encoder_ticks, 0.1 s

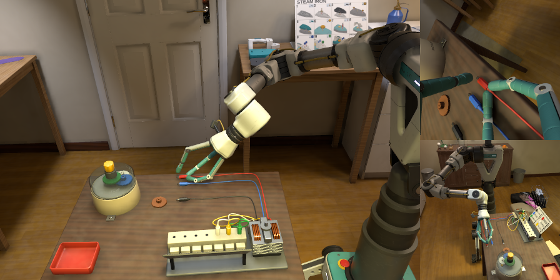R joints 67 41 -74 113 -152 76 67, 648 -74 8, 70 6 -71, -70 -6 -71, 21, tips 0 -37 200, 7 0 195, -7 0 195. Torso joints 288. Camera 507 773 719, 6 -83 -56, -100 -5 -4
2809,2510,1208,3332,324,2910,2807,21,0,-37,200,7,0,195,-7,0,195,288

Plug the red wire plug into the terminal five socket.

2809,2510,1208,3333,324,2911,2807,13,0,-47,200,-1,2,193,2,1,193,288
